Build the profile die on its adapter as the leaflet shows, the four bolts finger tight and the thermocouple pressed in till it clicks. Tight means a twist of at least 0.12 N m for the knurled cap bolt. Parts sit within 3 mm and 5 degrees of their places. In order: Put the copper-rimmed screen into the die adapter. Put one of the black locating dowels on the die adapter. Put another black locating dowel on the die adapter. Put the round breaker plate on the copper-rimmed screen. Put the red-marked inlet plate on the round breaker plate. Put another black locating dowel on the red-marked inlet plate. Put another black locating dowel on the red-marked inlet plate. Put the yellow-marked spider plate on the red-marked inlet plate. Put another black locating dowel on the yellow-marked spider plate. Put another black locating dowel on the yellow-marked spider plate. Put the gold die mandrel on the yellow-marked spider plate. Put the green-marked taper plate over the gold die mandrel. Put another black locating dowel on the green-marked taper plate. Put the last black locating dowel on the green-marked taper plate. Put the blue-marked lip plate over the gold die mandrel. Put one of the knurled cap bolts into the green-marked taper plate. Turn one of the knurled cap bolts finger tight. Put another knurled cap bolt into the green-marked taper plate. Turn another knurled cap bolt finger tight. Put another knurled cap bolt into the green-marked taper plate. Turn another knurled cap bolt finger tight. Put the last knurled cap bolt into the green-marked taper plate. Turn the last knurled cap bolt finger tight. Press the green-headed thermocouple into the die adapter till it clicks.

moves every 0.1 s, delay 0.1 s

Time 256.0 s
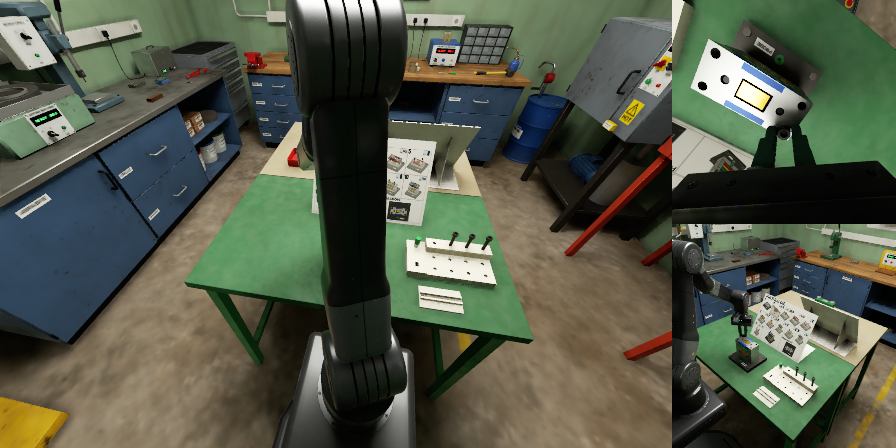C544 R500634392500600500411500455028e500512323

R500499499
hold
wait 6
R504491499500497500500
R510482499500493500500
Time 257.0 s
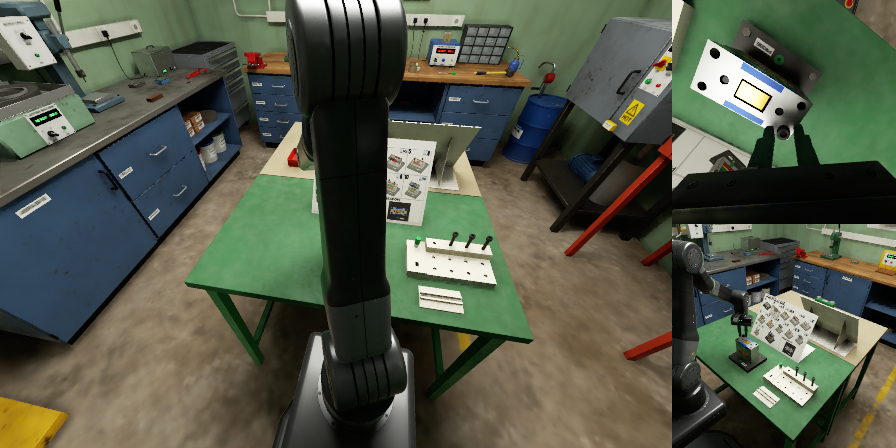C544 R500634391500600500411500455024e500512323

R523478498500481501500
R536480497500469500500
R543487497500463500500
R545494497500461500500
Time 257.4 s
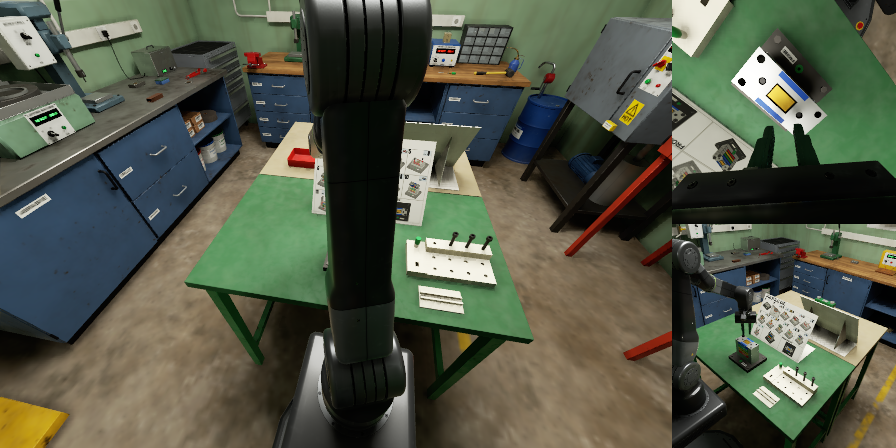C544 R509625391499600501427500432024e505510318

R545497497500461499500
R544499497500461499500
R544500497499460499500
R545500497499460499500
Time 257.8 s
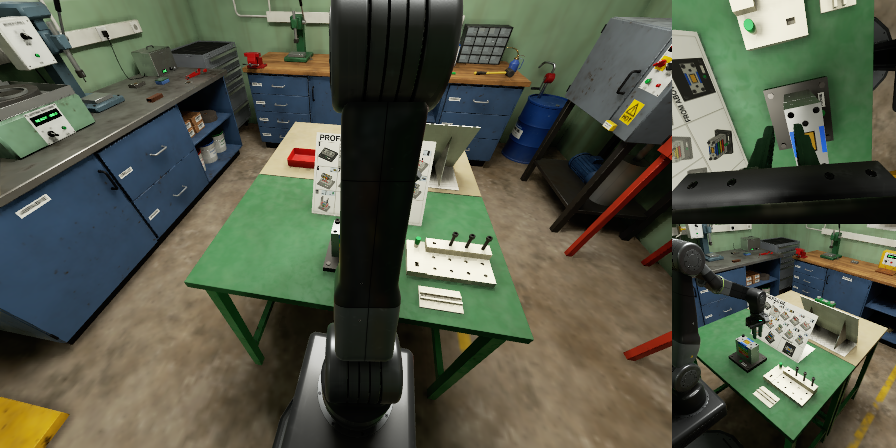C544 R529624390499600500477500403024e511510318

R545500497500461500500
R544500497500461500500
R544500497500461499500
R544500497500461499500
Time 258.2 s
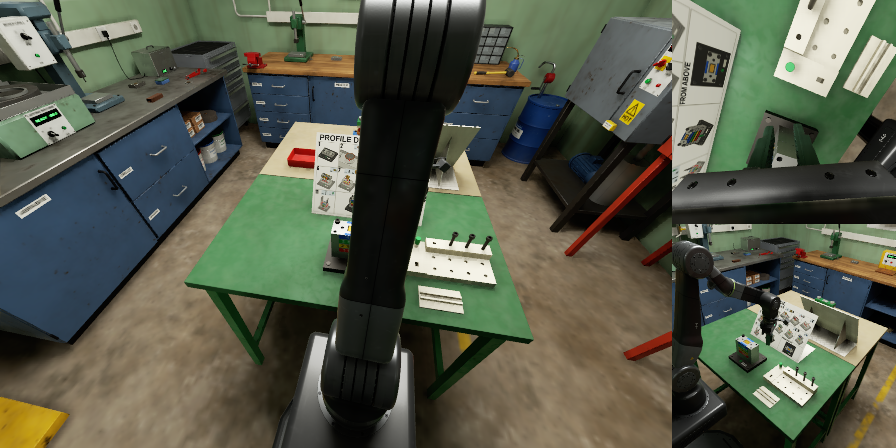C544 R549624389499600500536500407024e517511321

R544501496500460500500
R544503497500460500500
R544506497500461499500
R543509497500461499500
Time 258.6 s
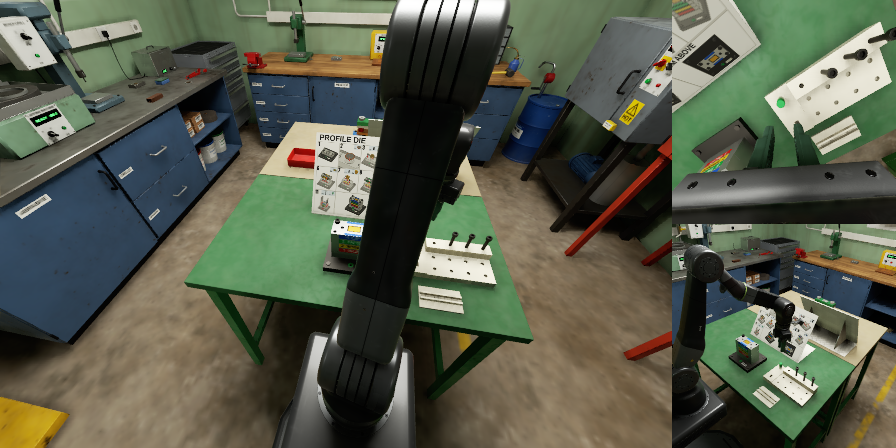C544 R568625388499600500583501444024e525514326

R541514497500463499500
R538520497500466500500
R528526498500474500500
R518530498500483499500
